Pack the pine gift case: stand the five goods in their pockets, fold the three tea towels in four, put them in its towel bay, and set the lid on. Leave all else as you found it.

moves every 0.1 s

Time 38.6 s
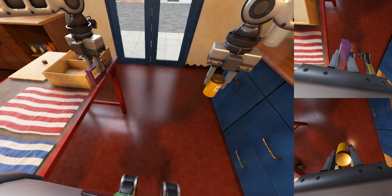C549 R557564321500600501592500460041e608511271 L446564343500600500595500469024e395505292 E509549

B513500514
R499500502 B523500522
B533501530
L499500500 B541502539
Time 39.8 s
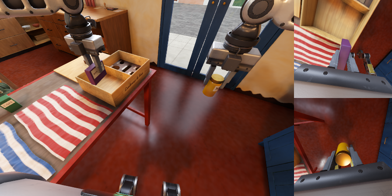C549 R557564322500600501592500461041e608511271 L446564343500600500595500469024e395505292 E509549

B564504561
R499499499 B560504558
B555503553
B549502547
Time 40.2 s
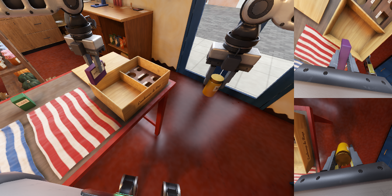C549 R556564322500600500592500461041e608511271 L446564343500600500595500469024e395505292 E509549

B541501540
R501499499 B533501532
B524501523
L501499499 B515500515
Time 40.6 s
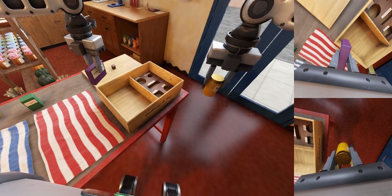C549 R557564322500600500592500461041e608511271 L446564343500600500595500469024e395505292 E509549

R501499498 B506500506
L501498499
hold
hold
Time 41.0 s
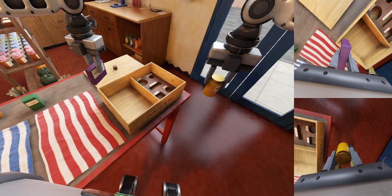C549 R557564322500600501592500461041e608511271 L446564343500600500595500469024e395505292 E509549

hold
E499498
E491486
E481470
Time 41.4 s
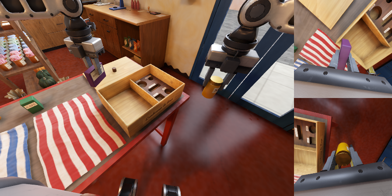C548 R556564322500600501592500461041e608512272 L445564343500600500595500470024e395505291 E508548

E475463
E481471
hold
hold
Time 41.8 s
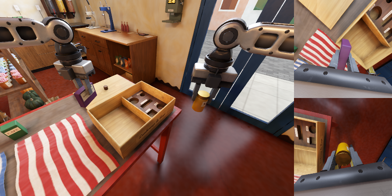C541 R548567325500600501595500469041e604514279 L436567336500600500597500478024e390508281 E503541

hold
hold
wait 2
R498500502
R495500506
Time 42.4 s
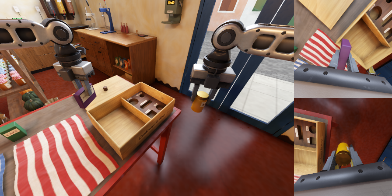C540 R547567325500600501595500470041e604515280 L435567336500600500598500478024e390508280 E503540

R490501511500499500500
R486501515
R482502520501499500500
R478503524501498500500
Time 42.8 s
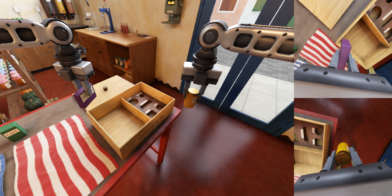C540 R540568333500600501596500471041e597515285 L435567336500600500598500478024e390508280 E503540

R474503528
R472503531501498500500
R471504532501498500500
R471504532501498500500
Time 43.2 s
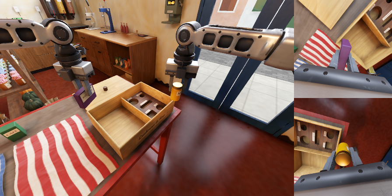C540 R528570346500600501597500474041e582516294 L435567336500600500598500478024e390508280 E503540

R473506529501498500500
R477509526
R482513521501499500500e469507508
R486516517e474508506
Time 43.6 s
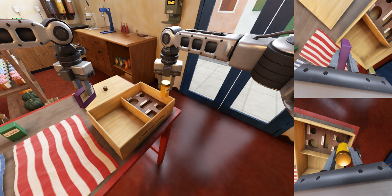C540 R519575357500600502597500476041e566519300 L435567336500600500598500478024e390508280 E503540

R490519511501499500500e483511504
R494522507e489511503
R498523503
R499522501
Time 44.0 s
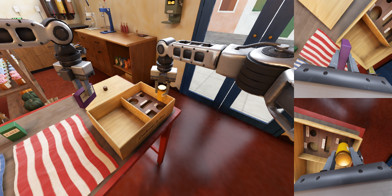C540 R516584360501600502597500477041e560524301 L435567336500600500598500478024e390508280 E503540

R500522500
R500520500
R500518499
R500515500
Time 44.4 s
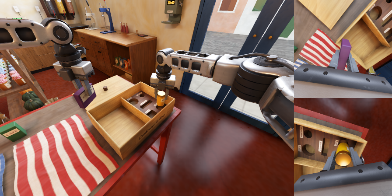C540 R516592359500600503597500477041e560529301 L435567336500600500598500478024e390508280 E503540

R501512500
R500509500
R500506500
R500504500
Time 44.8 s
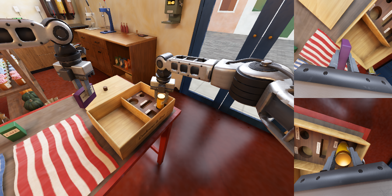C540 R516597360500600503597500477041e560532301 L435567336500600500598500478024e390508280 E503540

hold
hold
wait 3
R500499499
hold
